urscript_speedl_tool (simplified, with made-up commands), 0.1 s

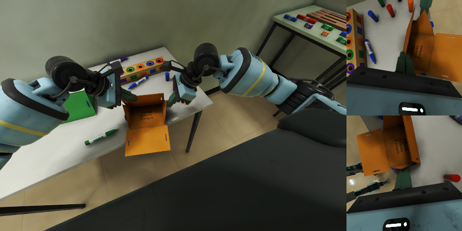R -14 403 315, -51 86 -7, -14 0 99, 0. L -151 378 322, 49 81 33, 14 30 -94, 1. Base. Camera 469, 0 84 54, 100 0 0

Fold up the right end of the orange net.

right: speedl(in_tool([0.006, 0.001, 0.031, -0.07, 0.25, 0.05]), a=5)
right: rq_move(255)
left: speedl(in_tool([0.000, 0.011, -0.004, 0.15, 0.03, 0.08]), a=5)
left: rq_move(254)
set_base([0.000, 0.000, 0.00])
